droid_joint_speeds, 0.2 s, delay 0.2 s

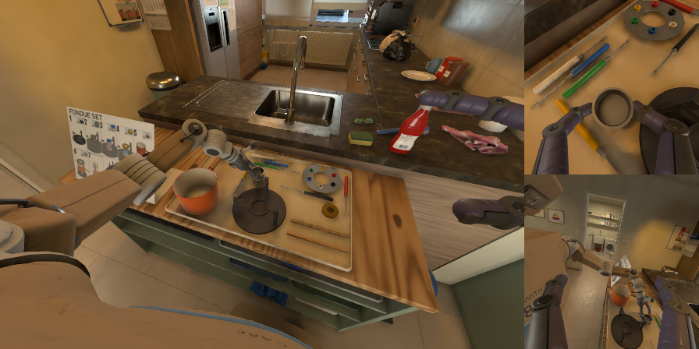R joints 121 66 -108 130 5 31 -172, 289 -77 487, -6 100 -7, 99 7 13, 126, tips 0 -74 146, 0 74 147. L joints 52 27 -30 53 -64 -24 127, 586 257 51, 45 -40 -80, -67 -75 0, 51, tips 0 36 146, 0 -32 146. Torso joints 534. Base. Head 22 45. Camera 95 30 585, 65 27 -71, 38 -93 0

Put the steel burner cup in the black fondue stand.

[0.01, 0.00, 0.01, -0.01, 0.00, 0.01, 0.01, 0.00, 0.000, 0.000, 0.000, 0.000, 0.000, 0.000, -0.03, 0.55, -0.24, 0.94, -0.42, 0.44, 0.62, 0.71, 0.000, 0.000, 0.000, 0.000, 0.000, 0.000, -0.004, 0.000, 0.000, 0.00, 0.00, 0.00]
